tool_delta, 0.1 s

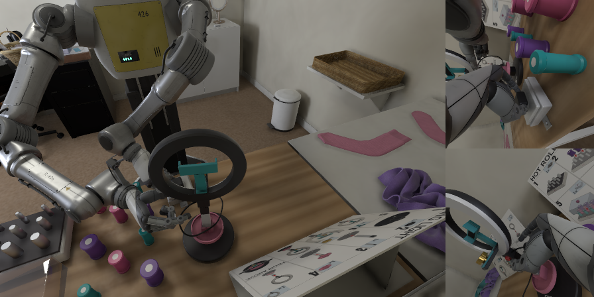R -106 446 305, 99 0 17, 17 0 -99, 30, tips 13 19 134, 16 83 135, 7 47 80, -11 43 71. L -187 574 479, 68 70 21, -35 6 93, 17, tips 16 -31 132, 15 -81 134, 7 -49 68, -11 -47 60. Base. Camera 1405, -2 66 75, 100 3 0

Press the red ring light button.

R500499516497500500489t502509500i500490500m500500500r500500499 L499500500499501499488t500501500i500499500m500500500r500501500 B500500500
